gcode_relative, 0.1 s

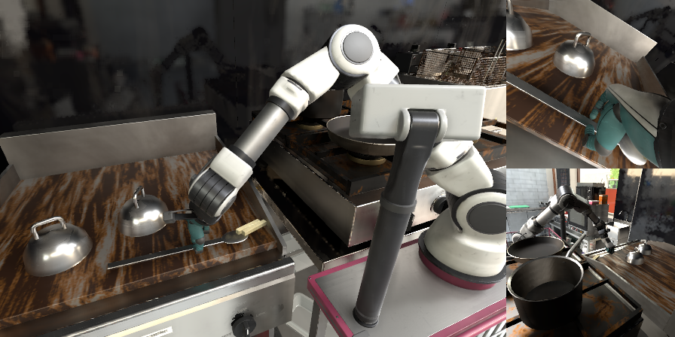R 530 484 8, -6 11 -99, 100 -1 -6, 6, tips 17 31 108, 18 59 109, 6 45 63, -10 43 56. Camera -6 533 497, 83 -32 -46, -36 -93 -1

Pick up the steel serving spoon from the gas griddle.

G91 G1 X4.6 Y-0.3 Z0.0 A-0.3 B-0.1 C-1.1 S0.0
